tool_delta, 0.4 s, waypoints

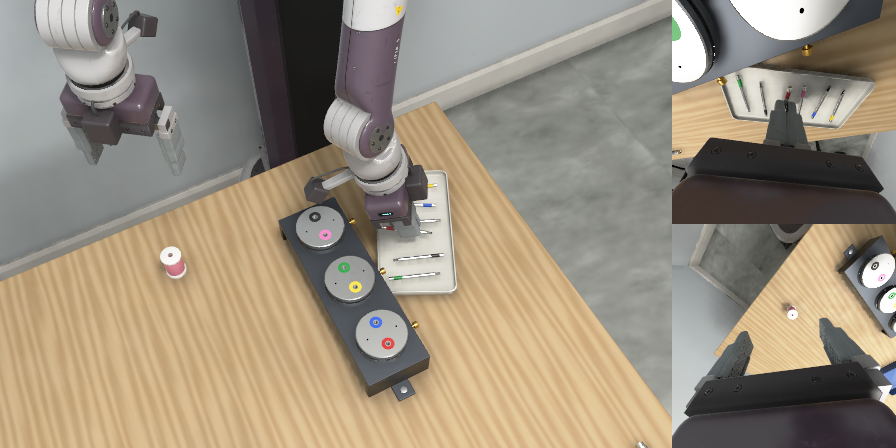R -271 770 594, 1 100 0, 98 -1 -18, 94. L 62 942 596, 29 96 0, 7 -2 100, 4. Camera 983, -3 84 54, 100 4 0

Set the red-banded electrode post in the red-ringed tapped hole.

R500501500 L495496472502534512496
